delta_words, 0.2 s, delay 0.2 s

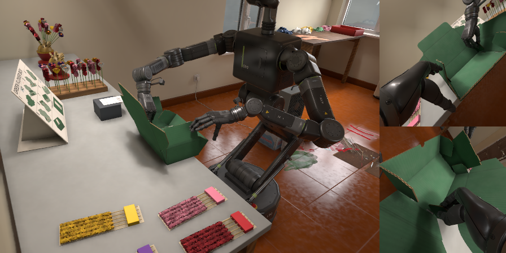R -168 623 1103, -22 98 -2, 54 11 -84, 0, tips 16 40 123, 21 52 126, 4 50 125, -12 49 120, -28 49 109. L 90 572 951, -50 86 -9, 85 51 16, 96, tips 15 12 123, 21 -106 124, 4 -107 125, -12 -107 122, -27 -101 104. Base. Camera 1439, 3 50 87, 100 -6 0

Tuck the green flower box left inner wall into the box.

R down 7 away 2 tipaway 1t501537478i497470482m502493497r500499500l500500500 L left 5 down 5 away 3 tipleft 1t500500500i501499499m500501500r500501500l500498499 B500500500
